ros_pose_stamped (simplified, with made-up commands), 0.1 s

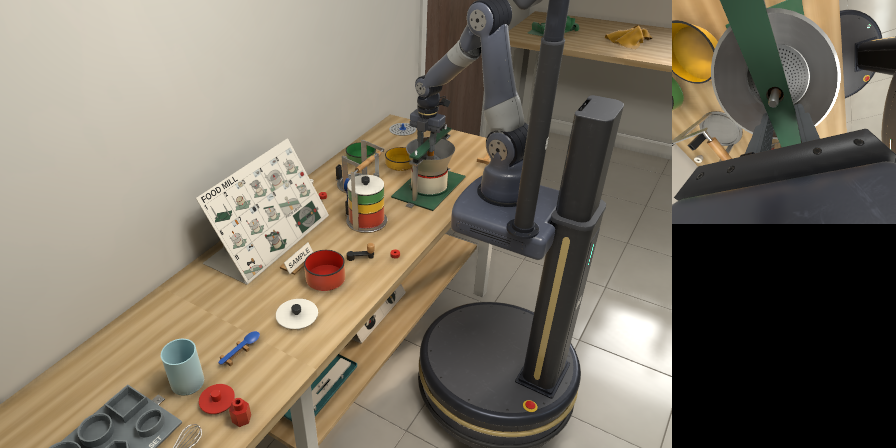R 383 -88 186, 0 0 -100, -100 -1 0, 33. Base. Camera -469 1530 1182, 50 -64 -59, -81 -58 -5
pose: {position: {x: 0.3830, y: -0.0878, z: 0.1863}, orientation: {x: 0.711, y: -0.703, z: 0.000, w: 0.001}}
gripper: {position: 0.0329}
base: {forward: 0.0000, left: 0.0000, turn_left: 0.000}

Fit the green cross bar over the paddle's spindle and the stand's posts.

pose: {position: {x: 0.3835, y: -0.0876, z: 0.1869}, orientation: {x: 0.711, y: -0.703, z: 0.000, w: 0.001}}
gripper: {position: 0.0509}
